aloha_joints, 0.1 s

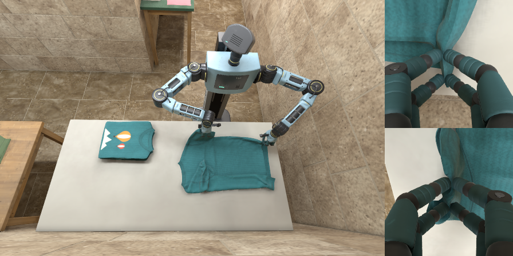R joints 87 51 -93 125 -95 86 -111, 377 -148 98, 0 0 -100, 100 8 0, 0, tips 18 -4 131, 19 11 130, -19 8 129, -19 -7 129. L joints 104 69 -122 116 -94 71 -130, 411 297 43, 0 0 -100, -100 -7 0, 0, tips 18 1 130, 19 -15 130, -19 -13 130, -19 2 131. Torso joints 665. Base. Camera 845 -268 1226, -40 3 -91, -1 100 3
[1.812, 1.207, -2.131, 2.024, -1.642, 1.232, -2.264, 0.00, 0.018, 0.001, 0.130, 0.019, -0.015, 0.130, -0.019, -0.013, 0.130, -0.019, 0.002, 0.131, 1.513, 0.896, -1.627, 2.180, -1.657, 1.506, -1.929, 0.00, 0.018, -0.004, 0.131, 0.019, 0.011, 0.130, -0.019, 0.008, 0.129, -0.019, -0.007, 0.129, 0.665, 0.000, 0.000, 0.000]

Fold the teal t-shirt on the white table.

[1.821, 1.194, -2.116, 1.998, -1.619, 1.247, -2.281, 0.00, 0.018, -0.036, 0.096, 0.019, 0.036, 0.080, -0.019, 0.036, 0.079, -0.019, -0.043, 0.074, 1.550, 0.864, -1.589, 2.109, -1.599, 1.547, -1.970, 0.00, 0.019, 0.033, 0.097, 0.019, -0.038, 0.077, -0.019, -0.038, 0.079, -0.019, 0.038, 0.079, 0.665, 0.000, 0.000, 0.000]
